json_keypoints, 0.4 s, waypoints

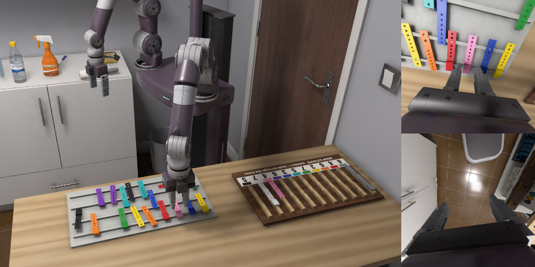R 309 -202 178, 0 0 -100, 0 100 0, 94. L 408 484 58, 0 1 -100, -93 37 1, 32. Base. Camera 1026 1266 950, -57 -63 -53, -76 65 3
{"right": {"points": [308.1, -201.4, 298.1, 308.6, -259.0, 178.4, 308.7, -145.0, 177.8]}, "left": {"points": [408.3, 483.1, 178.4, 383.6, 493.8, 58.6, 431.9, 474.3, 58.2]}, "base": [0.0, 0.0, 0.000]}

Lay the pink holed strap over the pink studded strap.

{"right": {"points": [307.5, -201.4, 298.2, 308.1, -258.8, 178.4, 308.2, -144.8, 178.0]}, "left": {"points": [412.8, 493.2, 150.2, 389.5, 503.5, 30.1, 437.6, 483.6, 30.3]}}
